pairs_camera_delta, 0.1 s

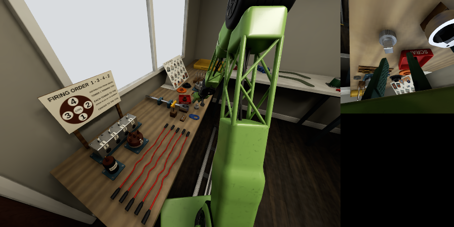R 216 -99 964, -14 31 94, -96 17 -20, 40. Base. Head -4 40. Camera 605, 0 -77 -64

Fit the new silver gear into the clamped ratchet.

position x=+6 y=+7 z=-8 rotation rx=+0.5 ry=+3.1 rz=+2.5 | base forward=+0 left=+0 turn_left=+0.0
